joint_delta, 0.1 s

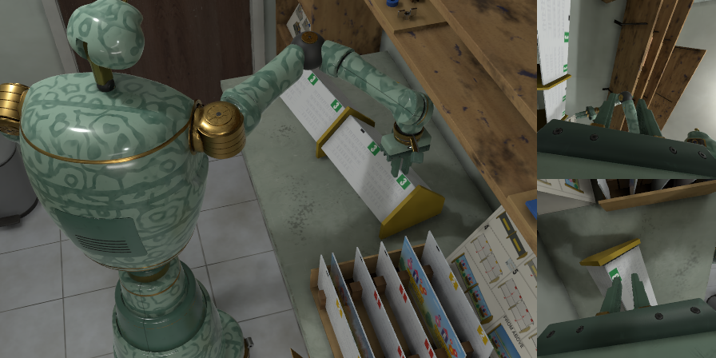R joints 101 26 94 99 54 99 -2, 177 -658 213, 0 0 -100, -48 88 0, 18. L joints 28 18 -73 75 -136 -73 -60, 381 -49 152, 29 -71 64, -23 60 77, 36. Torso joints 423. Base. Camera -908 -519 1357, 66 12 -74, 16 -99 -2

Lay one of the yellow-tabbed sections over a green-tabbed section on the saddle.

R517587496463496483472500 L500501500503500502498500 T499 B500500500
